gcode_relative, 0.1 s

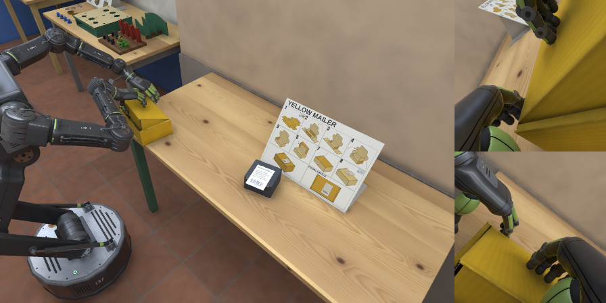R 505 -7 920, 21 -2 -98, 98 -5 21, 68, tips 15 4 124, 21 86 125, 4 88 125, -12 83 122, -28 81 109. L 614 86 858, 17 -19 -97, -40 89 -24, 78, tips 15 0 124, 22 -93 126, 4 -93 126, -13 -94 121, -27 -95 107. Base. Camera 65 -1256 1808, 46 56 -69, 78 -63 0

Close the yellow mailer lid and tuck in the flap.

T1 G91 G1 X-3.8 Y-1.2 Z-1.2 A0.2 B1.5 C0.2 S51.8
T1 M100 (thumb) 0.8 1.5 -0.5
T1 M100 (index) 0.2 -1.9 0.0
T2 G91 G1 X0.0 Y0.0 Z0.0 A0.0 B0.0 C0.0 S77.8
